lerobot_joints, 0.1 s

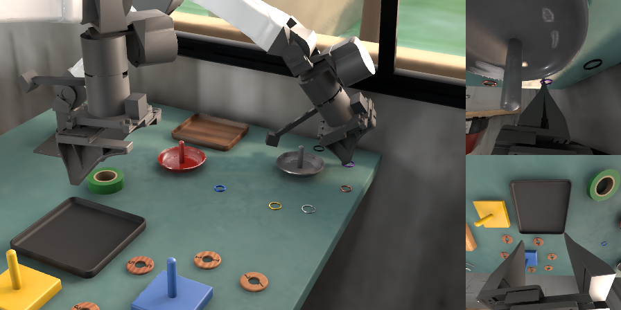R joints 50 29 67 85 93 47, 276 -6 128, 4 -5 -100, -5 100 -5, 75. L joints -1 43 75 28 103 -2, 603 352 14, 55 24 -80, -11 97 21, 0. Camera 699 -675 563, -26 84 -48, 95 30 2
{"right_j1.pos": 50.3, "right_j2.pos": 28.7, "right_j3.pos": 66.6, "right_j4.pos": 85.3, "right_j5.pos": 93.5, "right_j6.pos": 47.4, "right_grip.pos": 100, "left_j1.pos": -1.3, "left_j2.pos": 43.0, "left_j3.pos": 74.8, "left_j4.pos": 27.7, "left_j5.pos": 103.0, "left_j6.pos": -2.4, "left_grip.pos": 0}

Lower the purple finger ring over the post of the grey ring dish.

{"right_j1.pos": 50.3, "right_j2.pos": 28.7, "right_j3.pos": 66.6, "right_j4.pos": 85.3, "right_j5.pos": 93.5, "right_j6.pos": 47.4, "right_grip.pos": 100, "left_j1.pos": -2.5, "left_j2.pos": 43.4, "left_j3.pos": 71.1, "left_j4.pos": 32.1, "left_j5.pos": 99.0, "left_j6.pos": -1.6, "left_grip.pos": 51}
